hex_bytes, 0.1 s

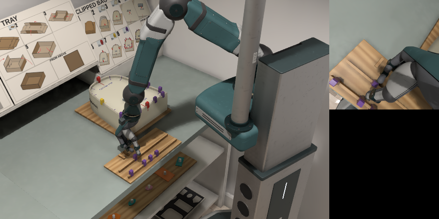R -111 1138 1244, 36 85 -39, -68 53 51, 16, tips 21 8 125, 20 38 111, 5 40 64. Base. Camera 1979, 0 60 80, 100 -1 0

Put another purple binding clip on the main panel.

7FB827843800800800D4F800800800800800800800800800800800800
